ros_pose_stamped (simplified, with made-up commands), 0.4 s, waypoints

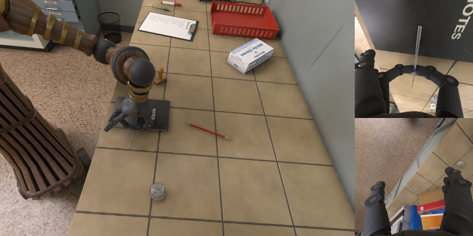R 662 22 374, 0 0 -100, 0 100 0, 126, tips 0 -75 145, 23 74 147, 0 74 147, -23 74 147. L 512 434 30, 5 -25 -97, 65 74 -16, 0, tips 0 11 128, 23 -85 142, 0 -6 130, -23 -88 140. Camera 879 290 636, -42 40 -81, 61 79 8
right_pose: {position: {x: 0.6621, y: 0.0220, z: 0.3735}, orientation: {x: 0.000, y: -1.000, z: 0.001, w: 0.000}}
right_gripper: {position: 0.1261}
right_thumb: {thumb_x: 0.0000, thumb_y: -0.0753, thumb_z: 0.1451}
right_index: {index_x: 0.0230, index_y: 0.0736, index_z: 0.1467}
right_middle: {middle_x: 0.0000, middle_y: 0.0736, middle_z: 0.1467}
right_ring: {ring_x: -0.0230, ring_y: 0.0736, ring_z: 0.1467}
left_pose: {position: {x: 0.5118, y: 0.4338, z: 0.0301}, orientation: {x: 0.342, y: 0.931, z: -0.109, w: 0.067}}
left_gripper: {position: 0.0000}
left_thumb: {thumb_x: 0.0000, thumb_y: 0.0112, thumb_z: 0.1282}
left_index: {index_x: 0.0230, index_y: -0.0854, index_z: 0.1416}
left_middle: {middle_x: 0.0000, middle_y: -0.0060, middle_z: 0.1297}
left_ring: {ring_x: -0.0230, ring_y: -0.0880, ring_z: 0.1403}

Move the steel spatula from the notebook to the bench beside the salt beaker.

right_pose: {position: {x: 0.6622, y: 0.0218, z: 0.3734}, orientation: {x: -0.001, y: -1.000, z: 0.001, w: 0.000}}
left_pose: {position: {x: 0.5541, y: 0.4277, z: 0.0587}, orientation: {x: 0.300, y: 0.924, z: -0.214, w: 0.105}}
left_thumb: {thumb_x: 0.0000, thumb_y: 0.0068, thumb_z: 0.1256}
left_index: {index_x: 0.0230, index_y: -0.0789, index_z: 0.1445}
left_middle: {middle_x: 0.0000, middle_y: 0.0008, middle_z: 0.1259}
left_ring: {ring_x: -0.0230, ring_y: -0.0808, ring_z: 0.1438}
